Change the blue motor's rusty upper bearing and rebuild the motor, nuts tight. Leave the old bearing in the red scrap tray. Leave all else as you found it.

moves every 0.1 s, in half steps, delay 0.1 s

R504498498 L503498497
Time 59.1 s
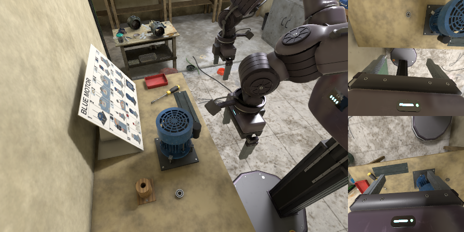C548 R546618419500600500518500402110e610527452 L538609324500600500482500598110e604508283

R503494497 L503494497
R503480497e496482499 L503482497e496484502
R504464498e496464499 L503466500e494468503
R504452498e496456499 L504452498e497458503
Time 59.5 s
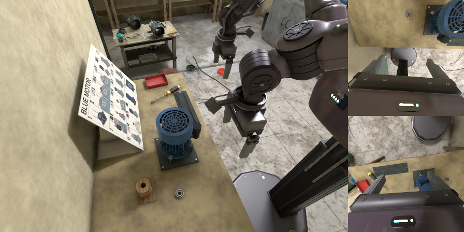C548 R546615419500600500518500402110e610526452 L538606324500600500482500598110e604506283

R504446498e497454497 L504446498e501458501
R503448497e497456497 L503448497e500458503
R501456499e494458497 L503456497e496462504
R503462500e493460499 L503462497e494464503
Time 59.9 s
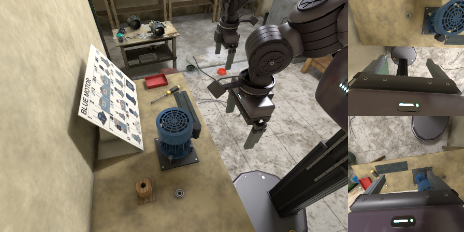C548 R546605419500600500518500402110e611516452 L539596324500600500482500598110e605497283

R503462500e494460500 L501462499e494464503
R503468497e493462502 L503470500e492464503
R504482498e490476502 L504484498e489478503
R504496498e492492500
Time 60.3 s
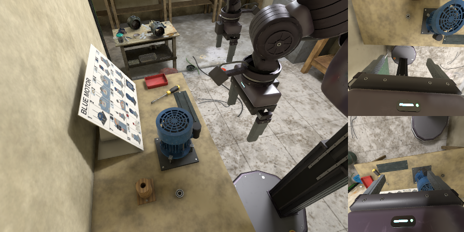C548 R546597419500600500518500402110e610507452 L538588324500600500482500598110e604488283

hold
hold
hold
hold
B502496501
